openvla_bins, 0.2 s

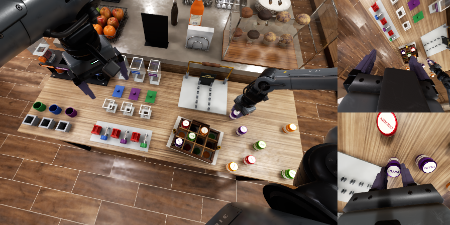R 374 0 848, 0 40 92, 39 84 -37, 38. L -170 -81 430, 0 40 91, 80 -55 24, 94. Base. Camera 1605, 0 -40 -91

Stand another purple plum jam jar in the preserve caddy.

126 120 109 128 128 128 1 128 128 128 128 128 128 255 128 128 128
